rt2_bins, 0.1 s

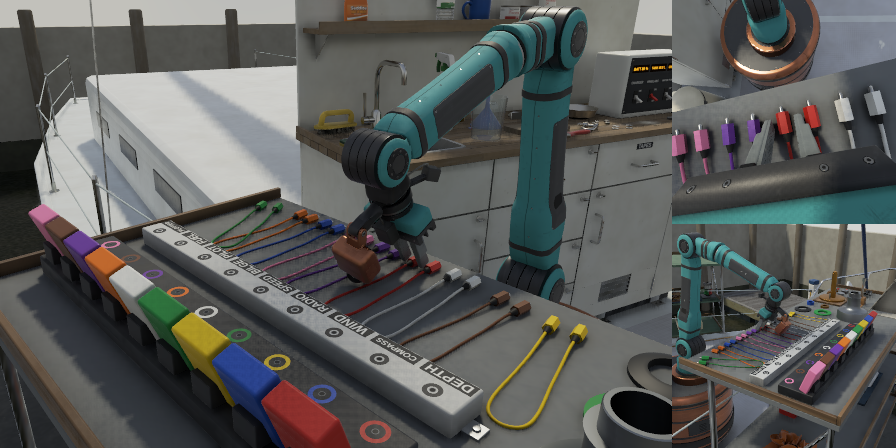R 531 -153 18, -44 16 -88, 34 94 0, 29. Camera 1389 131 436, -83 -42 -37, -46 89 0

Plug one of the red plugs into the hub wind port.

0 128 128 128 128 128 128 255
